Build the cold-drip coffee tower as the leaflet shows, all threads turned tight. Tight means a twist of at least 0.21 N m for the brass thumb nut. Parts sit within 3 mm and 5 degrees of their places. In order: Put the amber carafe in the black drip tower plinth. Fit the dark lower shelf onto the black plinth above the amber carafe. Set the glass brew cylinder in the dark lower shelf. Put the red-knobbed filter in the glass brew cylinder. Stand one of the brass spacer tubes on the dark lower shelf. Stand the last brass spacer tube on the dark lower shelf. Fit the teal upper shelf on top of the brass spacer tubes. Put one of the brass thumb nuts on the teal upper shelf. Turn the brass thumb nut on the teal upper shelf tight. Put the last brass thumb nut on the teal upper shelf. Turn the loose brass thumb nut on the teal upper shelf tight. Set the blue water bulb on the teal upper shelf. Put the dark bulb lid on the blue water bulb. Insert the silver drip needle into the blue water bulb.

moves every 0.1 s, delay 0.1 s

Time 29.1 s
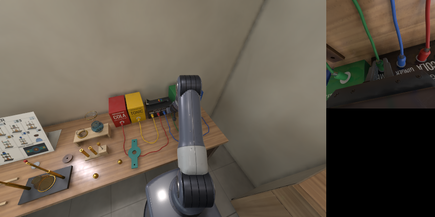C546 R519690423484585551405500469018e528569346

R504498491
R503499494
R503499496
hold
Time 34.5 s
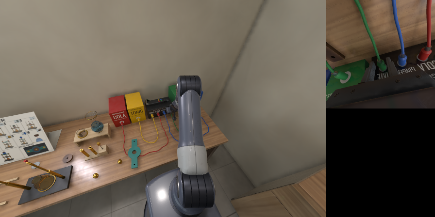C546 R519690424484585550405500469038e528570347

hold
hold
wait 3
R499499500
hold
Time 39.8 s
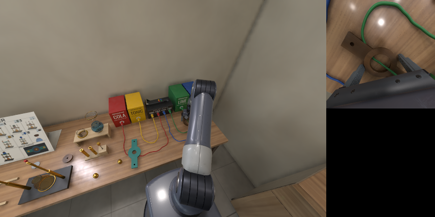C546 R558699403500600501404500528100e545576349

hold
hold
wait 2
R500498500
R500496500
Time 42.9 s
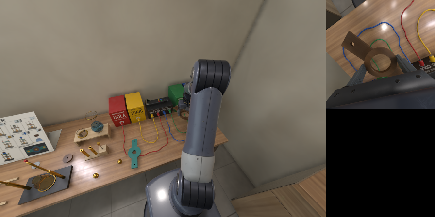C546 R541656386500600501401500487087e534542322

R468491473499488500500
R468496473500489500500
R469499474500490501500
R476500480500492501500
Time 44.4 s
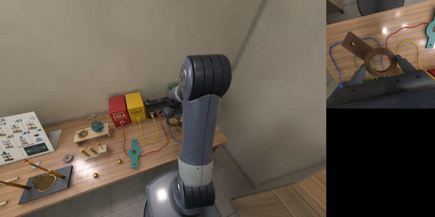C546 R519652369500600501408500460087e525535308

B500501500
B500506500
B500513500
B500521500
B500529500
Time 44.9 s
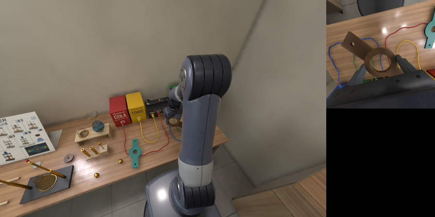C546 R519652369500600500408500460087e524535308

B500536500
B500541500
B500547500
B500552501
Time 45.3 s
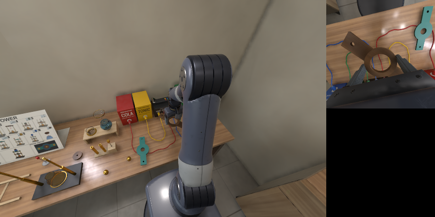C546 R519652369500600500408500460087e524535308

B500557501
B500561500
B500565500
B500569500
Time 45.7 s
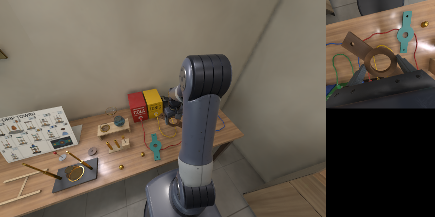C546 R519652369500600501408500460087e524535308

B500571500
B500571500
B500571501
B500572501
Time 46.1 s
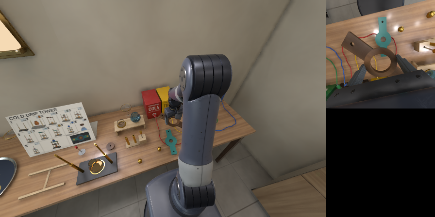C546 R519652369500600501408500460087e525534308

B500571500
B500569500
B500568500
B500565500
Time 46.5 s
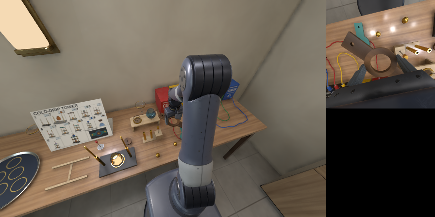C546 R519652369500600501408500460087e525535308

B500561500
B499556501
B499550501
B500545500
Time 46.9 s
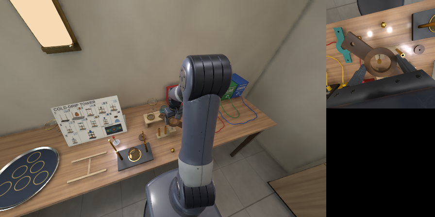C546 R519652369500600501408500460087e525534308

B501540500
B500533500
B500526500
R502499499500500501500 B500519500
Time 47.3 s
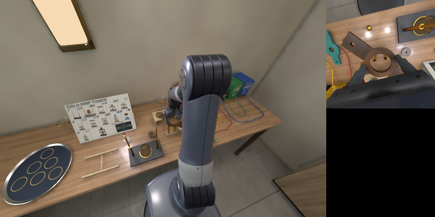C546 R520652369500600501408500460087e525534308

B500512500
hold
R501500500
hold
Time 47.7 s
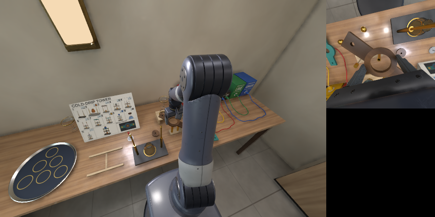C546 R520652369499600501408500460087e525534308

hold
hold
R496490496500495500500
R491480493500490500500
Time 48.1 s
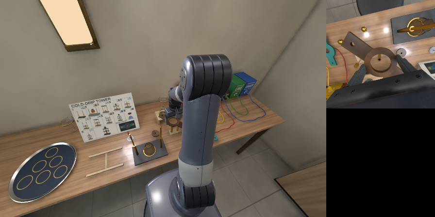C546 R519652369499600501408500460087e525535308

R486471490500487500500
R483466488500484500500
R482464487500483500500
R483464487500483500500
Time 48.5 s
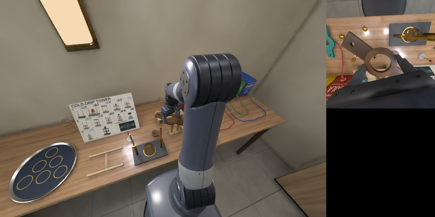C546 R514641365500600501417500444087e524531298

R482466487500483500500
R481468487500483500500
R479473486499483500500
R477477484499483500500
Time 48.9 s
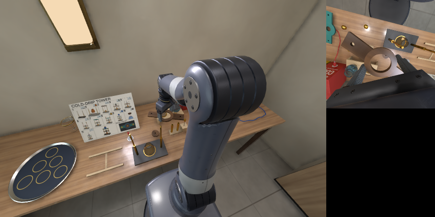C546 R505626359500600501435501424087e524528286

R474483482500483500500
R472489480500483501500
R471496480500484501500
R474501481500486500500
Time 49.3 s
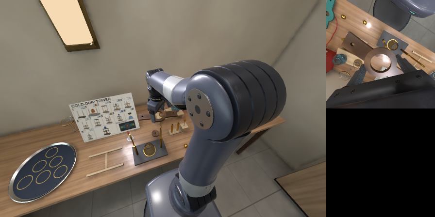C546 R494618352500600501457501410087e524527280

R481506486500490500500
R489508492500495501500
R496506498
hold
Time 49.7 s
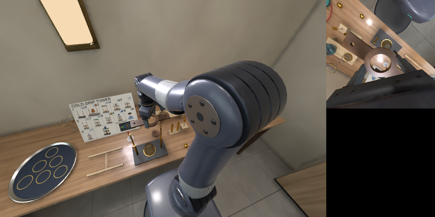C546 R485621346500600501471501404087e524527279

R501500500
hold
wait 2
R501500500500499500500
hold
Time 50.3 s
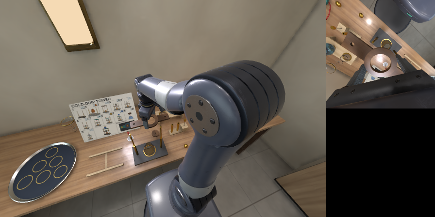C546 R485621345499600501471501404087e523527279

hold
hold
R497502495
R494505490
R493507488
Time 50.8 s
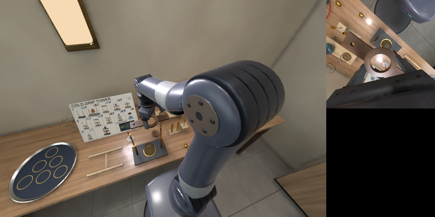C546 R484622345499600501472501404087e523527279

R492507487
R492507487499500500500
R493506489
R495507491
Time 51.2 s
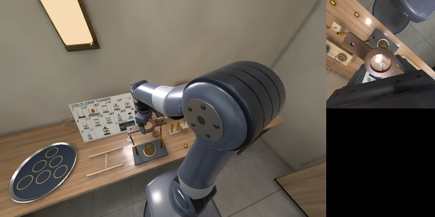C546 R480625339499600501472500404087e523527278

R497507494
R499506497
R500506499
R501506500
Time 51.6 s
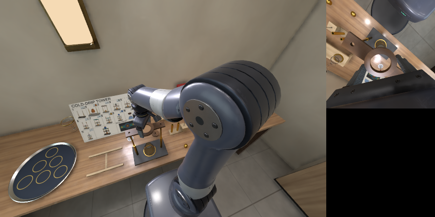C546 R478628337499600500472500404087e522527278

R501507500
R501507500
R501507500
R501504500
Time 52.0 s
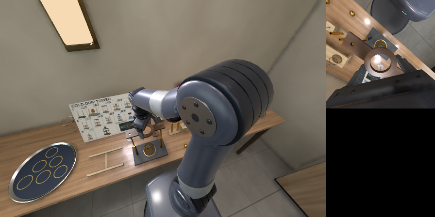C546 R478631337499600500471500404087e521527280

hold
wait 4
R500500500500499500500
R500501500
R500504499
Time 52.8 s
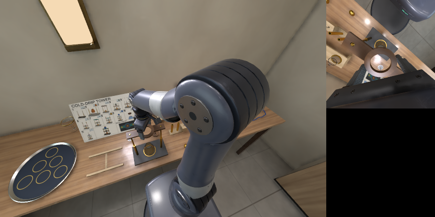C546 R478633337499600500472500404087e521527280

R501507499
R501507499
hold
hold
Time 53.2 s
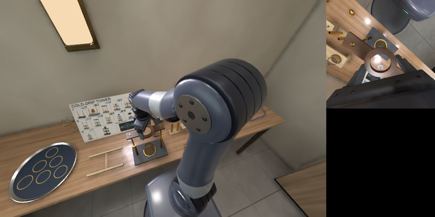C546 R478633337499600501472500404087e520527281

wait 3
R501503499
R501499499
R501498499
hold
R501498499
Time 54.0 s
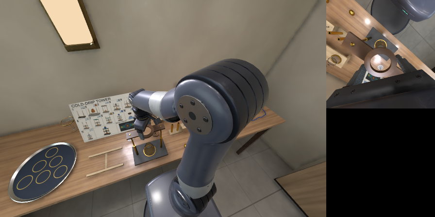C546 R478633337500600500472500404087e521527280

R501499499
R501503499
R501508499
hold
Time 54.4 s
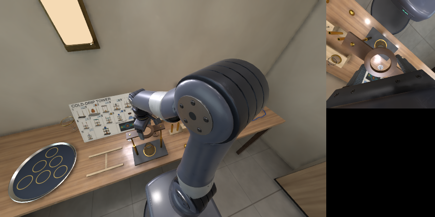C546 R478633337499600500472500404087e521527281

R501503499500499499500
hold
R501500499
R501501499
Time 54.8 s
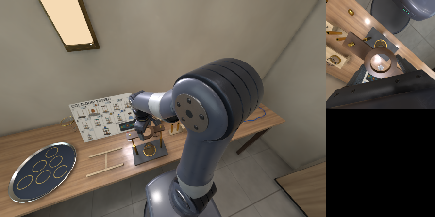C546 R478635337500600500472500404087e520527281

R501511499
R501523499
R501529499
R501531499
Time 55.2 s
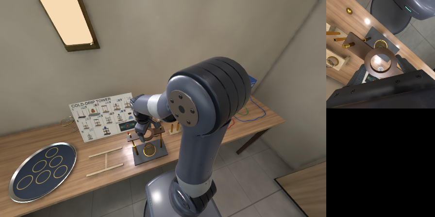C546 R478641337500600500471500404087e518528284

R501531499
R501531499
R501529499
R501526498
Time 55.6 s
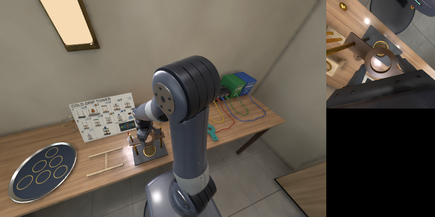C546 R478655337500600500471500404087e511531292

R501518498
R501511499
R501505499
hold
